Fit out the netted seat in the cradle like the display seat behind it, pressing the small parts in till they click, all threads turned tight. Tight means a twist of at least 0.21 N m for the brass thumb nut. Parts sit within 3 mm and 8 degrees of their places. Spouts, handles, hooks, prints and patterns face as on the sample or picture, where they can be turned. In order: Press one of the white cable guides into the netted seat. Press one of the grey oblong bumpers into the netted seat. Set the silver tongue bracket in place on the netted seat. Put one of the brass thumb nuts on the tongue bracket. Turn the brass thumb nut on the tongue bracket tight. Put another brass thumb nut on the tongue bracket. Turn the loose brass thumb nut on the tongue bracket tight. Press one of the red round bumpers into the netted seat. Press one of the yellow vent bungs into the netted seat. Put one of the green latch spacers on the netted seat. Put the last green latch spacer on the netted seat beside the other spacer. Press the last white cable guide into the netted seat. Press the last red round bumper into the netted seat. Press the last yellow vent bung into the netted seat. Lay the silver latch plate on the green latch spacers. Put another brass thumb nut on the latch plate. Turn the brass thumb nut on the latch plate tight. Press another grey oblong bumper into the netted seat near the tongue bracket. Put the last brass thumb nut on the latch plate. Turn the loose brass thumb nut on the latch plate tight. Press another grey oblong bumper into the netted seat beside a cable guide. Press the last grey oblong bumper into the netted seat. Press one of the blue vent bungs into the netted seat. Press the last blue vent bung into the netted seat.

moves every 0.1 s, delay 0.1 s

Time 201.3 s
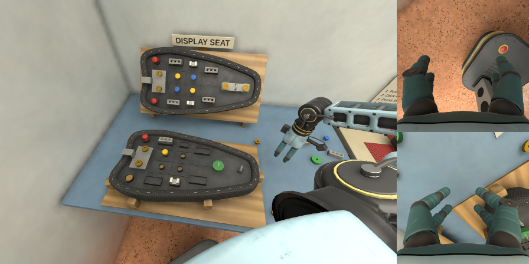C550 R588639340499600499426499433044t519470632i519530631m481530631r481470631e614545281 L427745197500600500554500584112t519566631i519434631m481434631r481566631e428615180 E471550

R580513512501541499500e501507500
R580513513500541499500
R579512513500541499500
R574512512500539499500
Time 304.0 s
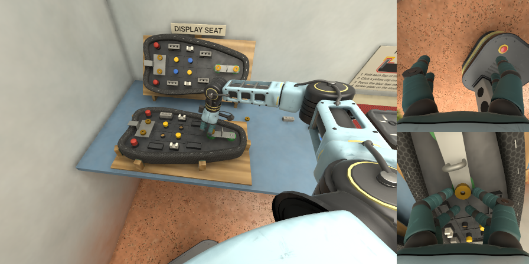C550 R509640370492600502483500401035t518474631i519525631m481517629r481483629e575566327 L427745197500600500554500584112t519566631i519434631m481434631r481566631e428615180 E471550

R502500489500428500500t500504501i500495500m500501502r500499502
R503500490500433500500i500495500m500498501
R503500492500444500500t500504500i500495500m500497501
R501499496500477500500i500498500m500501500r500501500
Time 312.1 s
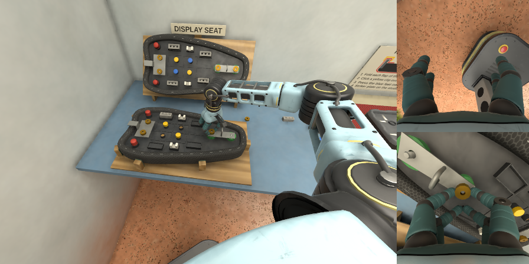C550 R512640373496600507413500450023t519481631i519519631m481508628r481492628e575566327 L427745197500600500554500584112t519566631i519434631m481434631r481566631e428615180 E471550

R496499495500461500500t500498500i500502500m500500499r500500499
R495500493500446500500t500496500i500504500m500503500r500497500
R495500491500436500500t500493499i500507499m500512501r500489501
R496500490500431500500t500495500i500505500m500513502r500487502
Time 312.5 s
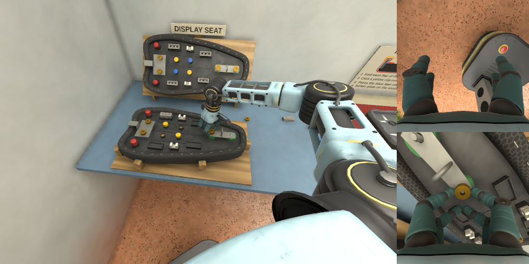C550 R510640372494600505436500423027t519479631i519521631m481509628r481491628e575566327 L427745197500600500554500584112t519566631i519434631m481434631r481566631e428615180 E471550

R498499489500429500500t500499500i500502500m500512502r500489502
R500499489500428500500m500508502r500492502
R502499490500432501500t500501500
R503499491500440501500m500503501r500497501e500495501
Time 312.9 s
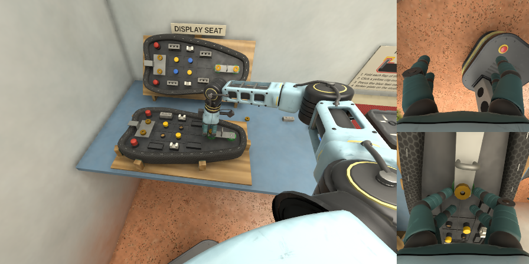C550 R509641369492600499509500400034t519475631i519525631m481522630r481478630e575567327 L427745197500600500554500584112t519566631i519434631m481434631r481566631e428615180 E471550

R503499493500455500500e499496501
R502499496500473500500
R501499498500487500500
hold
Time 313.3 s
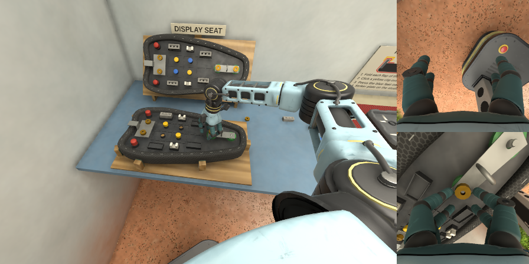C550 R510641367493600495562500422034t519475631i519525631m481524631r481476631e574566327 L427745197500600500554500584112t519566631i519434631m481434631r481566631e428615180 E471550

hold
hold
R501499498500495500500
R501499498500491500500t500506500i500495500m500494500r500505500
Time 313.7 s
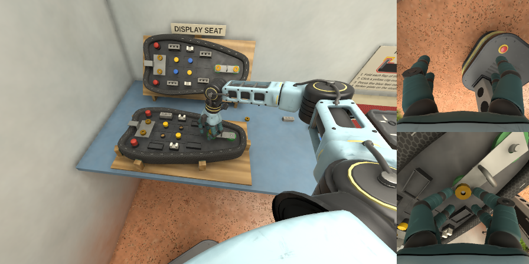C550 R510641367493600494564500423034t519475631i519525631m481524631r481476631e574566327 L427745197500600500554500584112t519566631i519434631m481434631r481566631e428615180 E471550

R501499498500492500500t500510500i500489500m500490500
Rt500505500m500495500r500505500
R500500499t500502500i500495500m500495500r500505500
Rt500499500i500501500m500497500r500505500
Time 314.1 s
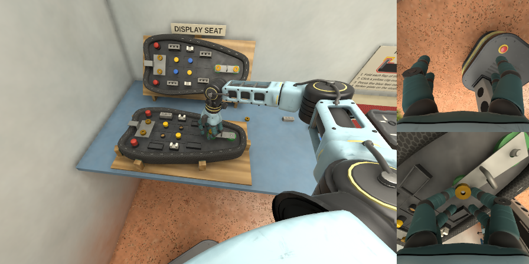C550 R511641366494600494570500428023t519481631i519520632m481518631r481481631e574566327 L427745197500600500554500584112t519566631i519434631m481434631r481566631e428615180 E471550

Rt500508497i500487495m500489496r500510496
Rt500524489i500465481m500468482r500531483
Rt500535479i500451462m500456464r500543465
Rt500536476i500449456m500463464r500538465
